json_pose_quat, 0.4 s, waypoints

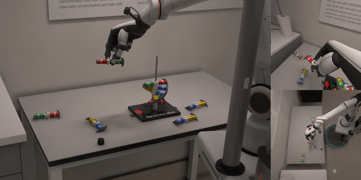R 517 469 289, -15 40 -90, 93 36 1, 9, tips 21 44 176, 23 86 178, 9 64 89, -14 60 80, -31 60 72. Camera -1015 623 794, 91 -16 -38, -16 -99 3
{"arm": {"position": [0.517, 0.469, 0.289], "rotation": [0.179, -0.550, -0.806, -0.125], "gripper": 0.009, "thumb": [0.021, 0.044, 0.176], "index": [0.023, 0.086, 0.178], "middle": [0.009, 0.064, 0.089], "ring": [-0.014, 0.060, 0.080], "little": [-0.031, 0.060, 0.072]}}

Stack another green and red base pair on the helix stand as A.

{"arm": {"position": [0.562, 0.365, 0.339], "rotation": [0.200, -0.343, -0.914, -0.084], "gripper": 0.000, "thumb": [0.023, 0.059, 0.172], "index": [0.025, 0.071, 0.174], "ring": [-0.014, 0.061, 0.080]}}
